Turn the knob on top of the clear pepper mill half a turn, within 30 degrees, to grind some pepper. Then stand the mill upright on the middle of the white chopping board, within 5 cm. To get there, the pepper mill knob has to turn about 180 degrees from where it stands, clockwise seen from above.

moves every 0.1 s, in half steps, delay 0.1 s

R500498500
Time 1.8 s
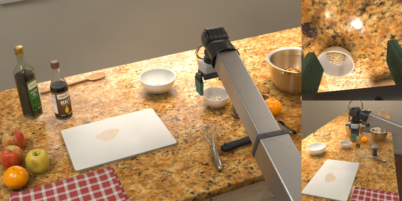C532 R549700589500600500407500464094e555659566

R500482500502500501500
R500456500504500502500
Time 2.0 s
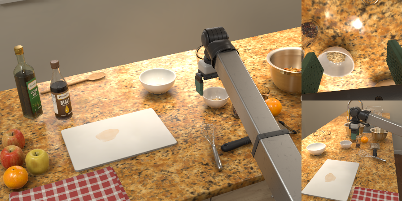C532 R549698589500600501407500464094e555658566

R520452505504496502500
R550474510503488499500
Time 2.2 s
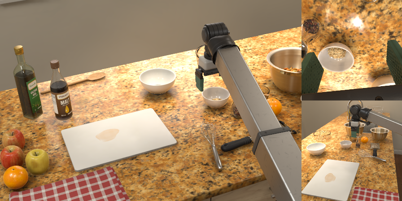C532 R550693590499600502407500463094e557653566

R575490514501484498500
R587494517500482500500
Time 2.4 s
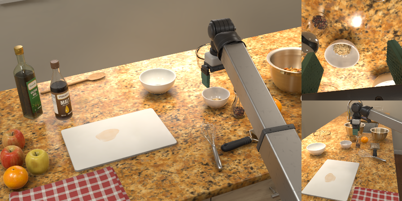C532 R558692591500600503409501458094e563652567

R587494517500482500500
R579496514501482498500
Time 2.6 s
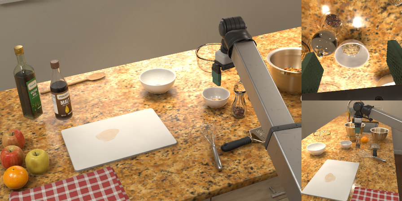C532 R567692593499600503413500452094e572652569

R563496511501482498500
R547496508501480498500
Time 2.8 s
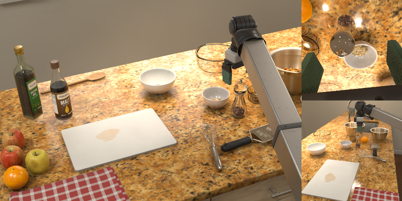C532 R575691594500600503416501446094e578651569

R526498505500484500500
R510498502500492500500
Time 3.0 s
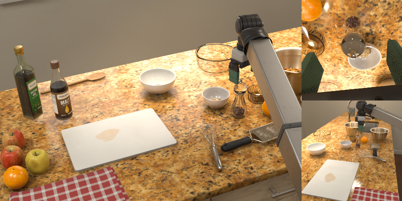C532 R578691595499600503420501440094e581651570

hold
hold
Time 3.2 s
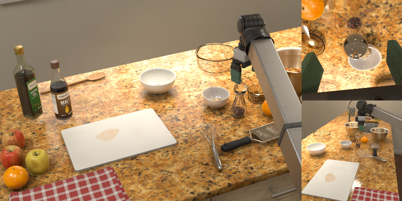C532 R578691595499600503420501440094e582651570

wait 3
R498498499
hold
hold
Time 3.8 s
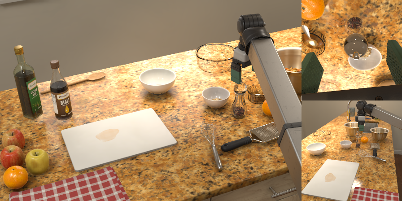C532 R578691595499600503420501440094e582651570

R497500501500498500500
R490512508498488499500
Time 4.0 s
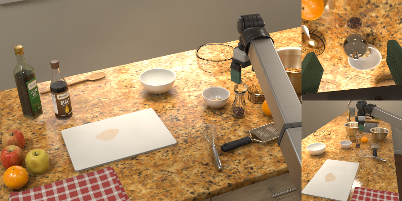C532 R578691595499600503421501439094e581651570

R483526519498476499500
R482548520496470498500
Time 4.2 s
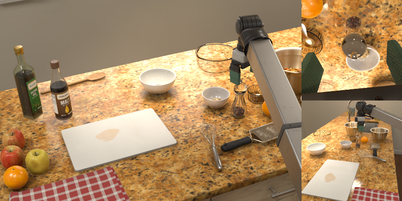C532 R576694597500600502426501433094e580654572

R484564515496470498480
R492562507498476499500
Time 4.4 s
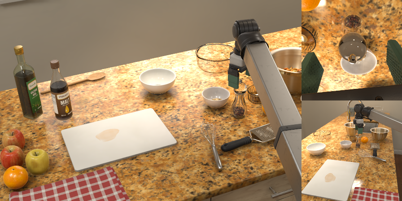C532 R575701598500600501434501425094e578660575

R497546501498484499500
R500532500498492499500
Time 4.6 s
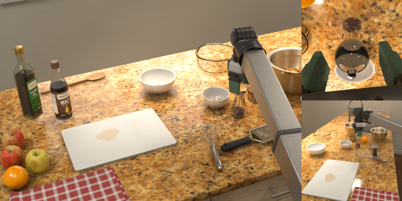C532 R574707598500600500439500421074e578665575

R498520499
R500508500
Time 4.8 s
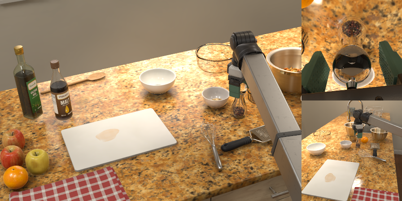C532 R574709599501600500440500420074e578667575

hold
R500498500500500500460
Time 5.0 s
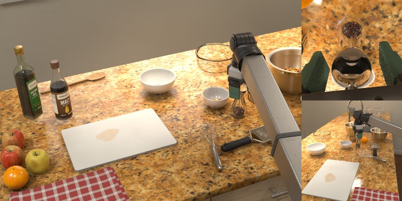C532 R574710599501600500440500420074e578668575

R500496500500500500460
R500498500500500500460
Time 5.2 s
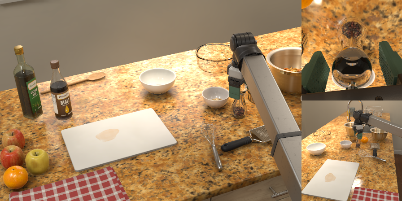C532 R574709599501600500440500420047e578668575

R500498500500500500460
R498498499500500500490
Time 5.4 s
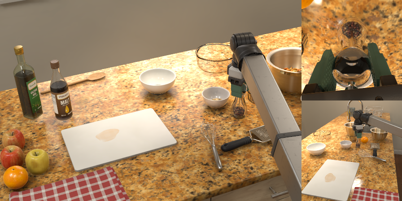C532 R574709599501600500440500420046e578668575

R498498499500500500490
R500498500500500500490
R500498500
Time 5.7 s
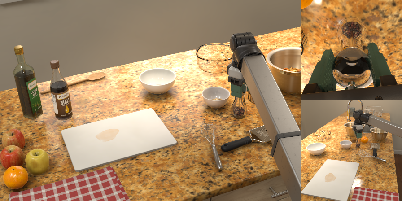C532 R574710598501600500440500420046e578668575

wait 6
R502498501
hold
R500498500
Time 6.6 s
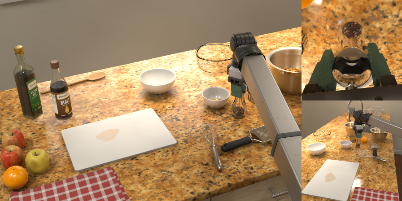C532 R575709599501600500440500420046e578668575

hold
hold
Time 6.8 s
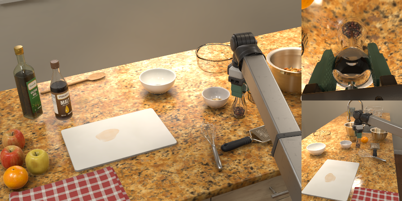C532 R574710599501600500440500420046e578668575

R500506500
R500514500499506502500
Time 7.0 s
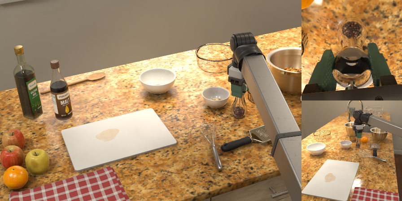C532 R574710599501600500440500420046e578668575

R500516500500534500500
R500516500500568500500
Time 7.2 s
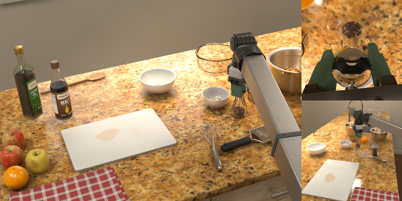C532 R574710599501600500432500426046e578668575

R500516500500594500500
R500516500500608500500
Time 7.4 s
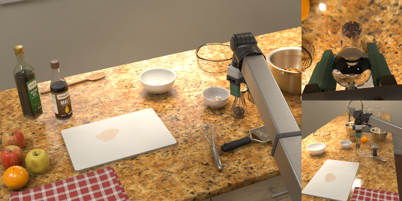C532 R574710599500600500412500452046e578668575

R500516500500614500500
R500516500500616500500
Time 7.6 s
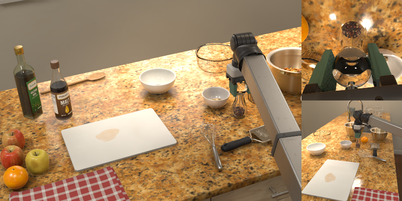C532 R574710599500600500400500491046e578668575

R500516500500616500500
R500516500501616498500
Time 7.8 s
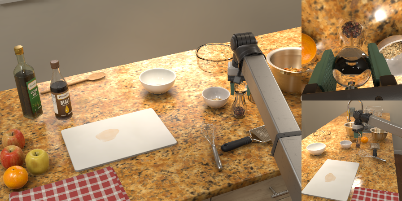C532 R574710599500600500406500533046e578668575

R500516500501616498500
R500516500500616500500
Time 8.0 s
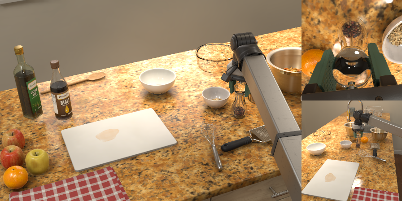C532 R574710599500600500427500568046e578668575

R500516500500616500500
R500516500500614500500
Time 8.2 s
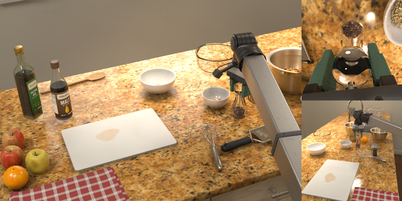C532 R574710599500600500461500592046e578668575

R500516500500614500500
R500516500500614500500
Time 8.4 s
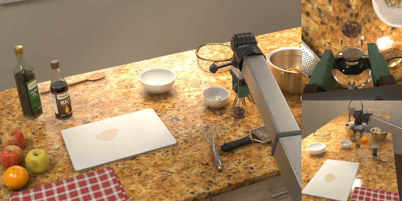C532 R574710599500600500502500600046e578668575

R500516500500604500500
R500516500500588500500
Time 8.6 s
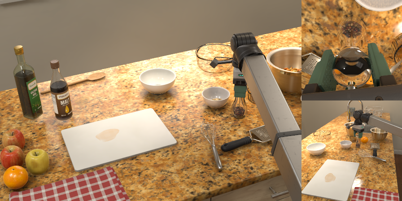C532 R574710599500600500539500592046e578668575

R500516500500554500500
hold
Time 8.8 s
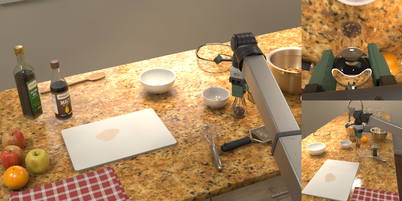C532 R574710599500600500558500581046e578668575

hold
hold
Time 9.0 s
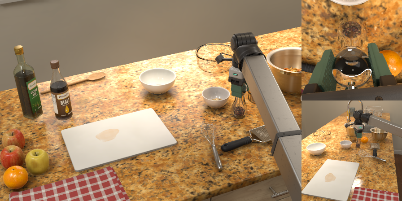C532 R574710599500600500559500580046e578668575

R500512500
R500488500498498499500
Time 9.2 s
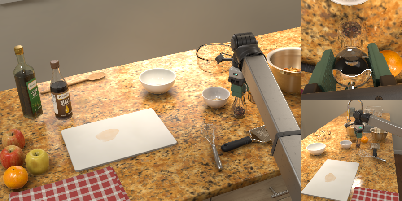C532 R574710599500600500559500580046e578668575

R498458499498494499500
R488420497500490500500
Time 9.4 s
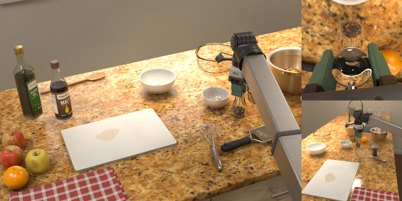C532 R574706598500600499558500582046e578665575

R470402493500490500500
R440420488500490500500
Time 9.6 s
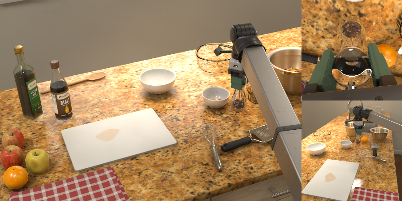C532 R572696598500600500555500584046e575655575

R413448483500490500500
R398476478500490500500
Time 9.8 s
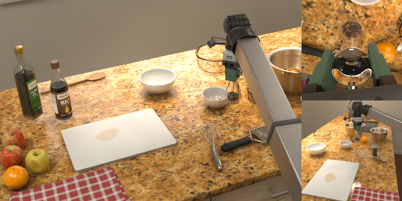C532 R563690596500600500551500586046e567650573

R393490475500490500500
R391498475500490500500
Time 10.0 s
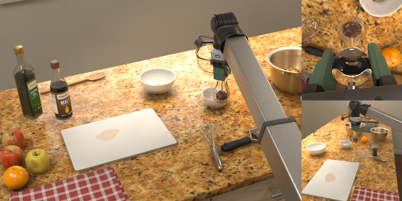C532 R551689593500600500548500588046e557649571

R391498475500490500500
R391498475500490500500
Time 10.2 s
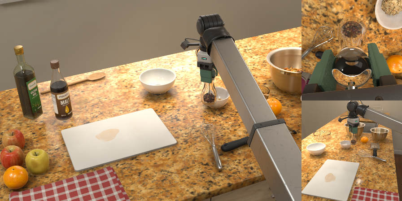C532 R540690591501600500545500589046e546649568

R391498475500490500500
R393498475500490500500
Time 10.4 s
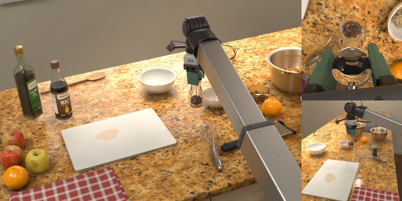C532 R528690588501600500541500591046e535649566

R393498475499490502500
R393498475499490502500
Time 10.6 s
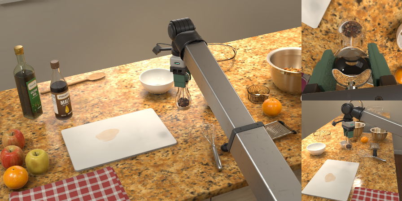C532 R516690585501600500538500593046e525650564

R393496475500490500500
R393496475500490500500
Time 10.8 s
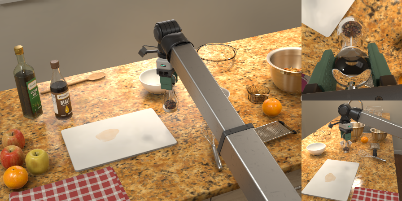C532 R505690583501600500534500594046e514649562

R393498475500490500500
R393498475499490502500
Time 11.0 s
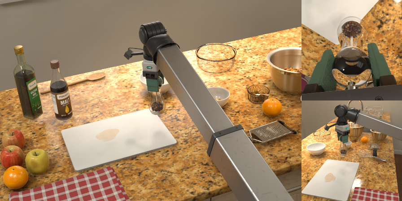C532 R493690580501600500531500595046e503649559

R393498475499490502500
R394506476500490500500
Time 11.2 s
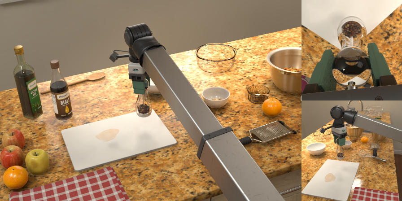C532 R481690577500600499527500596046e493649557

R399516476500490500500
R421536482500492500500
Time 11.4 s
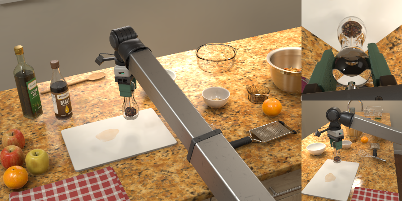C532 R470692575501600500524500597046e482651555

R446552489
R472552494499498502500
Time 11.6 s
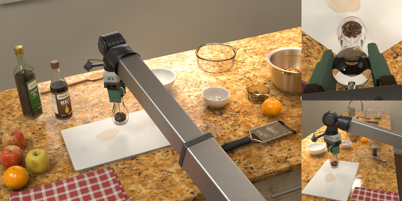C532 R464697573501600500522500598046e476656554

R490538498
R500520500
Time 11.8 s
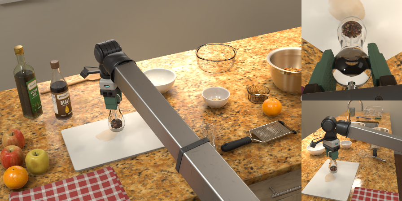C532 R462702573500600499521501598046e475661553

hold
R502496501
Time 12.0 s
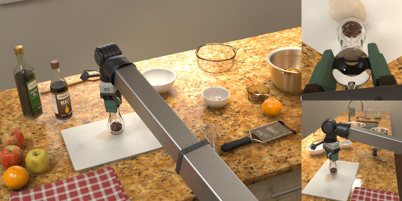C532 R462703573500600499521501598046e475662553

hold
hold
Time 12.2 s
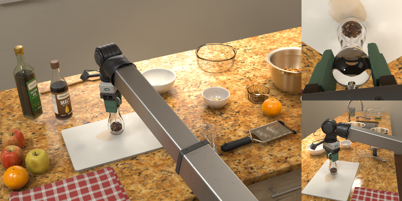C532 R462703573500600499521501598046e475661553

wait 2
R504496502
hold
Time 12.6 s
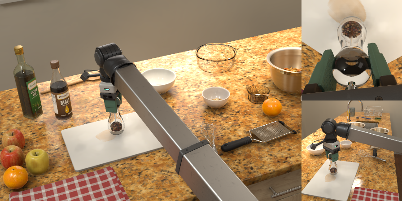C532 R462703573500600499521501598046e475661553

hold
hold
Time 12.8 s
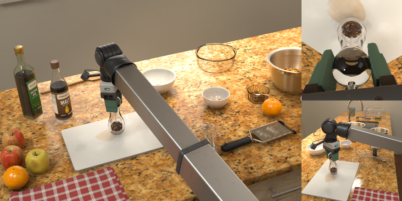C532 R462703573500600499521501598046e476661554

R500510500
R500524500
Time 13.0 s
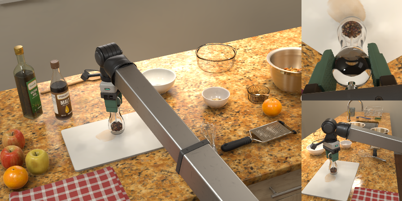C532 R462703573500600499521501598046e476662554

R502524501502498501500
R503514499
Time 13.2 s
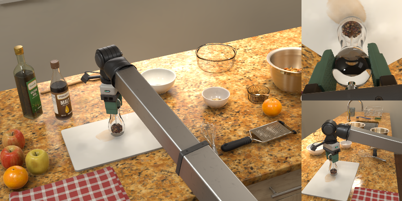C532 R462707573500600499521500598046e476665553

hold
hold
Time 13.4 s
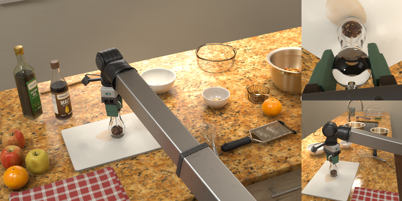C532 R463707573500600500521500598046e476665553

R500504500500500500520
hold
hold
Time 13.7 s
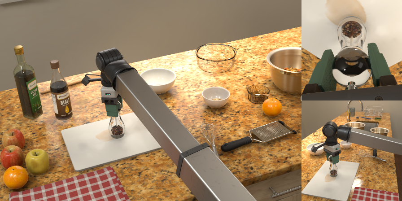C532 R463707573500600501521500598046e476665553

hold
R502496501500500500528
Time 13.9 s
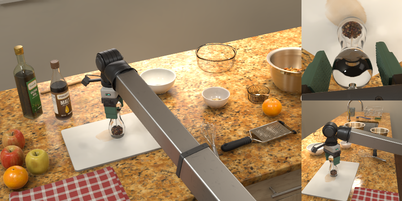C532 R462708573500600500521500598066e476666553

R502478501
R499458502
